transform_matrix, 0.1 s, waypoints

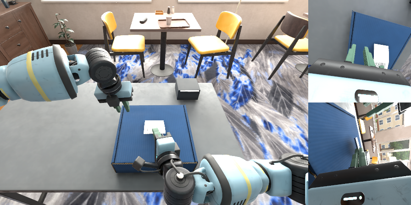R 450 -6 153, 92 25 -29, 30 0 95, 0. L 535 116 184, 15 -12 -98, -2 -99 12, 24. Base. Head 0 46. Camera 156 0 605, 70 0 -72, 0 -100 0
right matrix: -0.237 0.299 0.925 0.450 0.969 -0.001 0.248 -0.006 0.075 0.954 -0.289 0.153; gripper: 0.000
left matrix: 0.989 -0.018 0.147 0.535 0.000 -0.993 -0.121 0.116 0.148 0.120 -0.982 0.184; gripper: 0.024
base: 0.000 0.000 0.000
head: -0.001 0.798

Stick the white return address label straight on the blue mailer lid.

right matrix: -0.238 0.281 0.930 0.446 0.969 -0.001 0.249 -0.006 0.071 0.960 -0.272 0.144
left matrix: 0.994 -0.006 0.114 0.534 0.006 -0.995 -0.103 0.086 0.114 0.103 -0.988 0.181; gripper: 0.031
head: -0.001 0.784
